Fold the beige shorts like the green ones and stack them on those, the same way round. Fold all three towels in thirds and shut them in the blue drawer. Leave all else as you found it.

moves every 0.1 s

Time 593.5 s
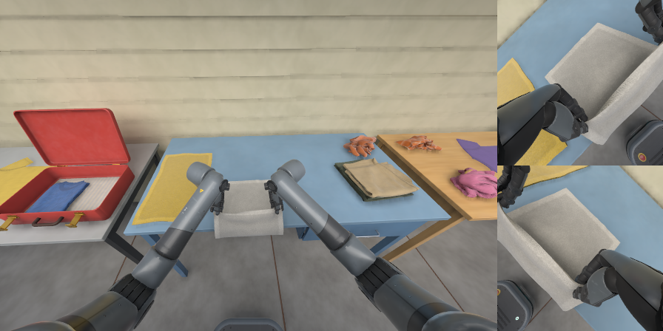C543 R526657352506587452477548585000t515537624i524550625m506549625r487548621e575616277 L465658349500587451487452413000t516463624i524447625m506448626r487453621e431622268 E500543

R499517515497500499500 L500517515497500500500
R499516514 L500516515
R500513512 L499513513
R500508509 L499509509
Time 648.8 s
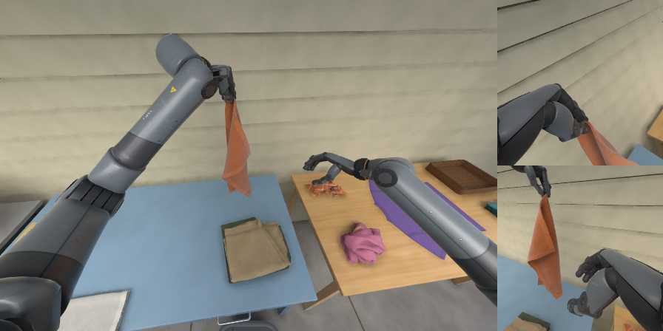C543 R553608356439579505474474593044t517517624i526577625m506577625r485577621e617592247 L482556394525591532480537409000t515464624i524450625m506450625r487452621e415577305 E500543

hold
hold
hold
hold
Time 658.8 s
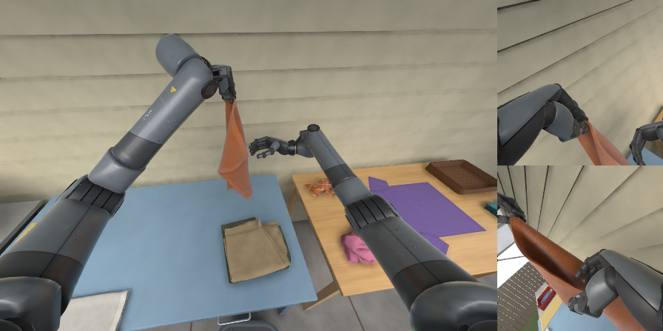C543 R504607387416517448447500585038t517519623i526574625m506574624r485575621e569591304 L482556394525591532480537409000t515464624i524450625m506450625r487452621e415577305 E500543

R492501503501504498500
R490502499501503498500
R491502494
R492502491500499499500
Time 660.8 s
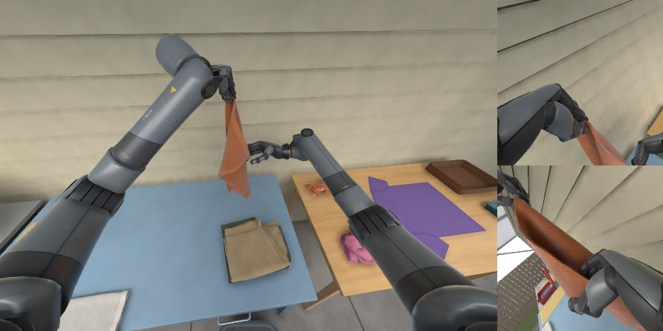C543 R498609381419520446444501583038t517519623i526574625m506574624r485575621e572596300 L482556394525591532480537409000t515464624i524450625m506450625r487452621e415577305 E500543

hold
hold
hold
hold
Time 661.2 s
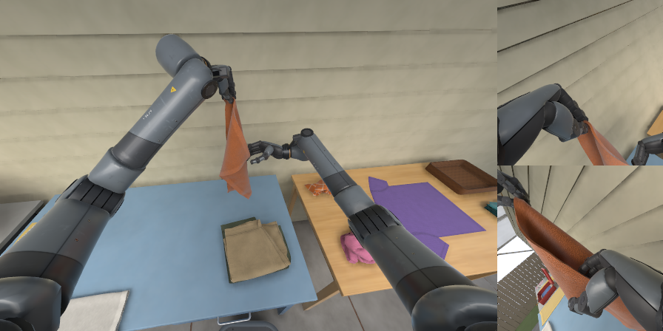C543 R498609381419520446444501583038t517519623i526574625m506574624r485575621e572596300 L482556394525591532480537409000t515464624i524450625m506450625r487452621e415577305 E500543

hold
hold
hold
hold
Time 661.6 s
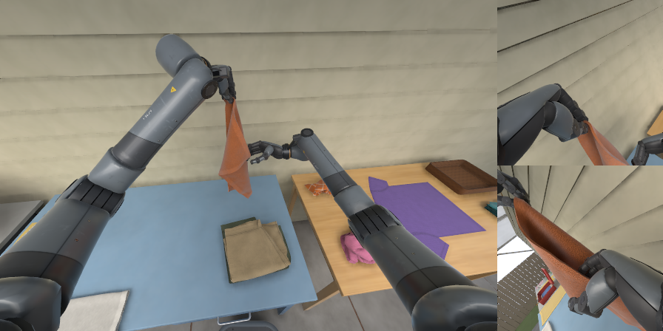C543 R498609381419520446444501583038t517519623i526574625m506574624r485575621e572596300 L482556394525591532480537409000t515464624i524450625m506450625r487452621e415577305 E500543

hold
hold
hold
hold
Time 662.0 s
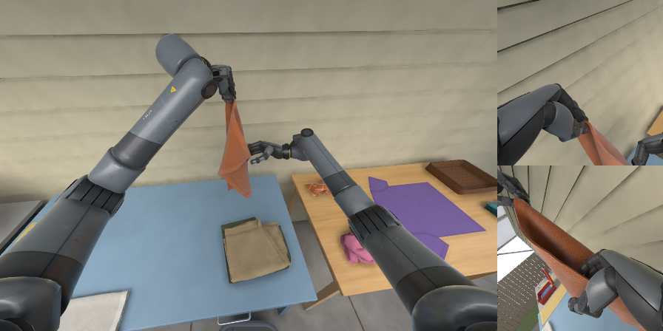C543 R498609381419520446444501583038t517519623i526574625m506574624r485575621e572596300 L482556394525591532480537409000t515464624i524450625m506450625r487452621e415577305 E500543

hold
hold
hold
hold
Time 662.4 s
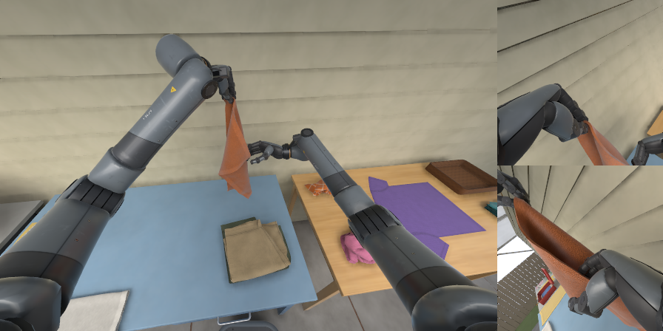C543 R498609381419520446444501583038t517519623i526574625m506574624r485575621e572596300 L482556394525591532480537409000t515464624i524450625m506450625r487452621e415577305 E500543

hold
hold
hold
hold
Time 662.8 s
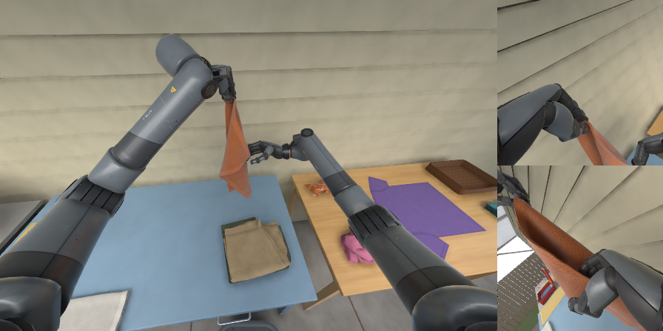C543 R498609381419520446444501583038t517519623i526574625m506574624r485575621e572596300 L482556394525591532480537409000t515464624i524450625m506450625r487452621e415577305 E500543

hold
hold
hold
R499500500t500502500i500499500m500499500r500497499
R499500501t500505500i500495500m500495500r501494499
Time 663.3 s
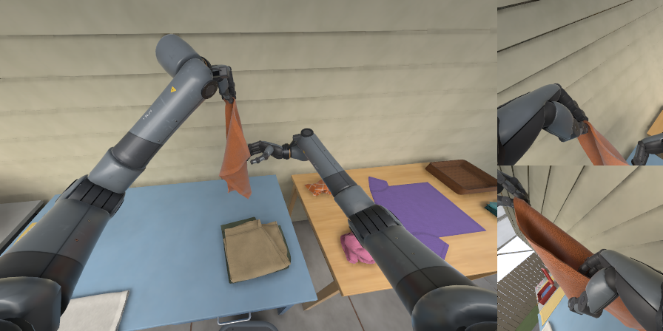C543 R498609381419520446444501583038t517519623i526574625m506574624r485574621e572596300 L482556394525591532480537409000t515464624i524450625m506450625r487452621e415577305 E500543

R499500501
R499500501t500504500i500495500m500495500r500495500
R498500501t500504500i500495500m500495500r500496500
R498499501i500495500m500495500r500496500
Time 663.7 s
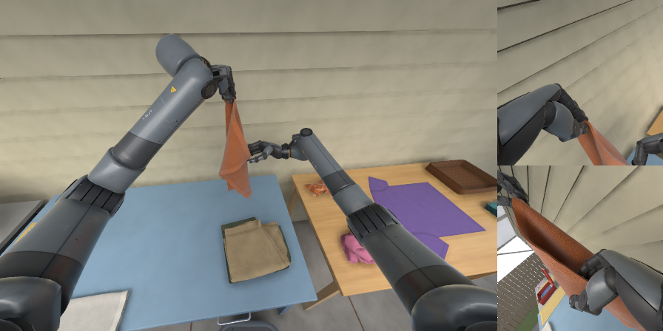C543 R498609381419520446444501583026t517525623i525568625m506568624r486567621e571595300 L482556394525591532480537409000t515464624i524450625m506450625r487452621e415577305 E500543

Rt500504500i500495500m500495500r500496500
R499500501t500504500i500495500m500495500r500496500
R499500501t500504500i500495500m500495500r500496500
R499499501t500504500i500495500m500495500r500496500
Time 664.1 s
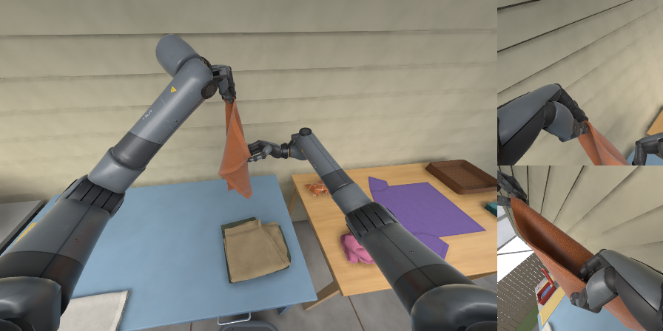C543 R497609382419520445444501583016t517529623i525562625m506562625r486562621e570595301 L482556394525591532480537409000t515464624i524450625m506450625r487452621e415577305 E500543

R499500501t500504500i500495500m500495500r500496500
R498500501t500504500i500495500m500495500r500496500
R499500501t500504500i499495500m500495500r500496500
R499500501t500504500i499494500m500495500r500496500
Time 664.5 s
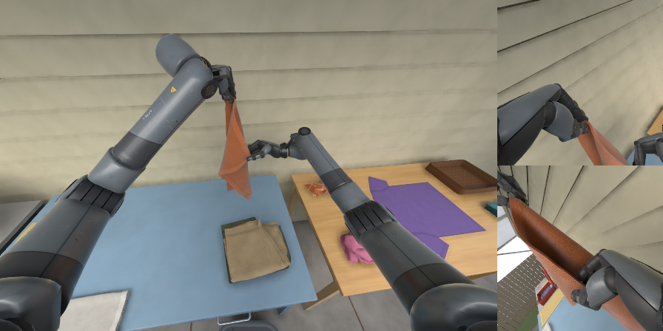C543 R496609383419520446444501583005t517534624i524556625m506556625r486558621e569594302 L482556394525591532480537409000t515464624i524450625m506450625r487452621e415577305 E500543

Rt500504500i499494500m500495500r500496500
Rt500505500i499494499m500495500r500496500
Rt500506500i499494499m500494500r500495500
Rt500504499i500496499m500498499r501494500
